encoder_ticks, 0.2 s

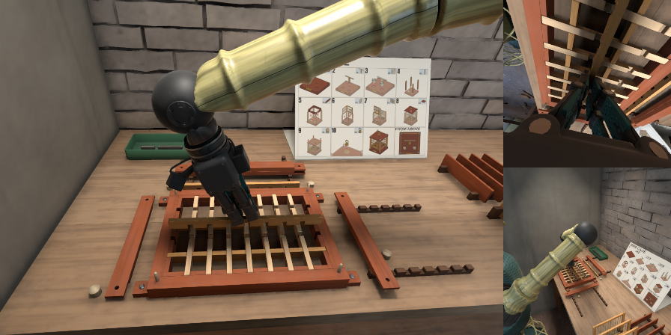R joints 127 10 66 108 -57 -88 1, 565 74 86, -4 -37 -93, 99 -13 1, 8. Torso joints 409. Camera 190 154 450, 80 -20 -57, -21 -98 4
3498,2161,2793,3282,1395,1048,2056,8,409

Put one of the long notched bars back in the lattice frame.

3490,2157,2788,3292,1392,1062,2067,0,409
